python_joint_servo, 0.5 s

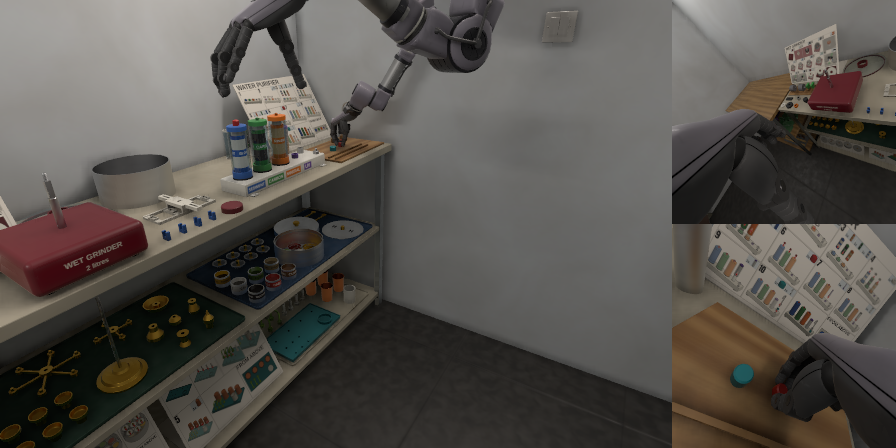R joints -38 31 61 -42 -19 124, 103 -597 848, 0 0 -100, 46 -89 0, 12, tips 15 34 124, 22 61 125, 5 61 126, -11 40 62, -27 37 56. L joints 19 3 107 3 -89 1, 553 286 1184, 0 0 -100, -100 0 0, 96, tips 15 12 123, 26 -105 124, 5 -106 125, -16 -106 122, -40 -102 103. Torso joints 716. Base. Camera 672 936 1252, -30 -85 -42, -94 35 -3
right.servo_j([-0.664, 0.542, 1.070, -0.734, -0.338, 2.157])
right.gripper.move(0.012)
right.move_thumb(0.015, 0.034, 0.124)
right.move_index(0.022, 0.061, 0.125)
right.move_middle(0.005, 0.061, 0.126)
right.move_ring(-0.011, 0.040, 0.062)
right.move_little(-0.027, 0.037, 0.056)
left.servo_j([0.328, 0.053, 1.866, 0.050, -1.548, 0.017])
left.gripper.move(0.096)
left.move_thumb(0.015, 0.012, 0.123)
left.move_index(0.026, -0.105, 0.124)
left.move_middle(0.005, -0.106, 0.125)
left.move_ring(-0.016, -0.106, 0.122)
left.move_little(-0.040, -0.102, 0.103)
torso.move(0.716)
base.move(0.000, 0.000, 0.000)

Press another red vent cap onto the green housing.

right.servo_j([-0.744, 0.567, 1.520, -0.393, -0.660, 1.769])
right.gripper.move(0.000)
right.move_thumb(0.016, 0.046, 0.121)
right.move_index(0.022, 0.056, 0.124)
right.move_middle(0.005, 0.053, 0.122)
right.move_ring(-0.011, 0.041, 0.057)
right.move_little(-0.027, 0.038, 0.052)
